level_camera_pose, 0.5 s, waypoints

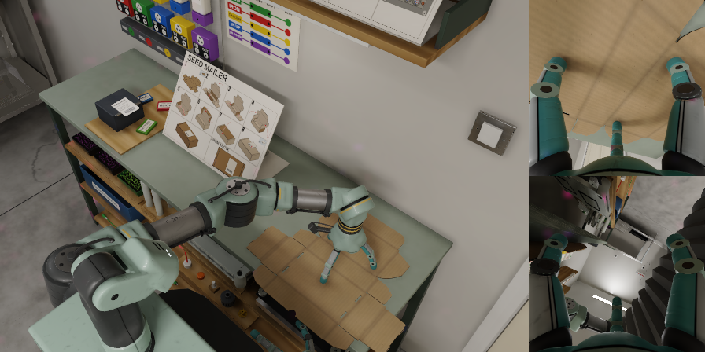R 29 1121 507, -60 32 73, -78 0 -63, 142, tips 0 -82 147, 71 41 147, -71 41 147. L 215 1090 732, 1 100 1, -29 -1 96, 142, tips 0 82 147, 72 -41 147, -71 -41 146. Base. Camera 1106, 0 72 69, 100 0 0
R507780377440532573422500437142t500500500i500500500m500500500 L554773433501600501471499596142t500500500i500500500m500500500 B500500500

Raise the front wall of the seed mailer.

R510770379t500499499 L554774433502600503471498596142t500499499i496502501
